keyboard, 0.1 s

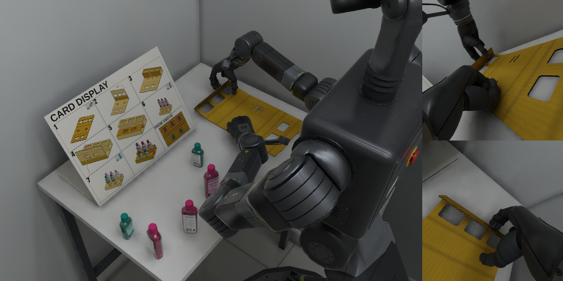R 52 1028 1268, 10 99 -8, -78 13 62, 61, tips 15 8 124, 24 86 125, 6 82 125, -10 40 66, -21 39 60. L 105 1082 1092, -8 87 49, 21 49 -84, 0, tips 34 -68 98, 21 -43 63, 6 -41 64, -10 -37 58, -22 -37 55. Base. Camera 1074, 0 71 70, 100 0 0

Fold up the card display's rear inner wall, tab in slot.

R> a2 r1 w2 z4
